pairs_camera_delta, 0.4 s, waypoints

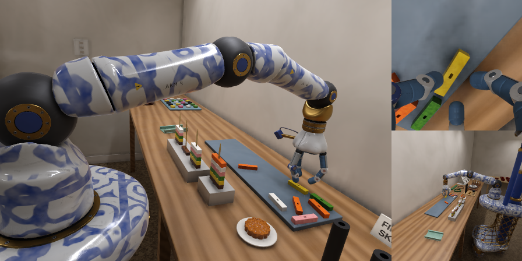R 324 140 704, -6 95 31, 90 -9 43, 33, tips 0 -25 147, 21 12 147, -22 12 147. Base. Camera 383, 7 -95 -31

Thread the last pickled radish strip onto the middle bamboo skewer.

position x=-2 y=+24 z=+7 grip=-1 thumb thumb_x=+0 thumb_y=+0 thumb_z=+0 index index_x=+0 index_y=+0 index_z=+0 middle middle_x=+0 middle_y=+0 middle_z=+0 | base forward=+0 left=+0 turn_left=+0.0
